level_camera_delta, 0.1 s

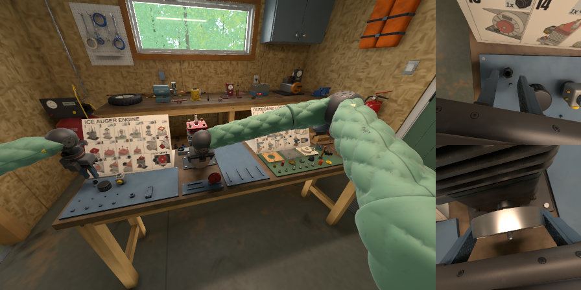R -90 452 628, -14 82 55, 97 0 25, 102. L -589 468 515, -1 99 14, 100 0 6, 31. Base. Camera 516, 0 50 86, 100 0 0

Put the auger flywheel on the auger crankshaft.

R498498509501500500488 L500500500 B500500500
